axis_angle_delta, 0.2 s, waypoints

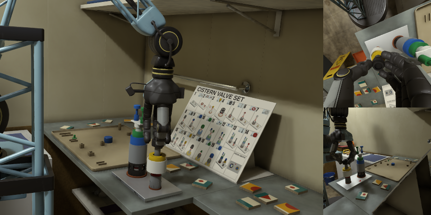R 55 -482 168, 0 0 -100, 97 -26 0, 30, tips 0 -24 175, 30 19 176, 0 29 178, -30 17 176. Base. Camera -818 -86 447, 89 -41 -19, -40 -91 6

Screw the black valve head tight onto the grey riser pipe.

position: 0.2 0.2 0.0; rotation: 0.00 0.00 -1.00 40.8; gripper: 1.6; thumb: 0.0 0.9 -0.3; index: 0.0 0.0 0.0; middle: 0.0 -1.1 -0.3; ring: 0.0 0.0 0.0
base: 0.0 0.0 0.0
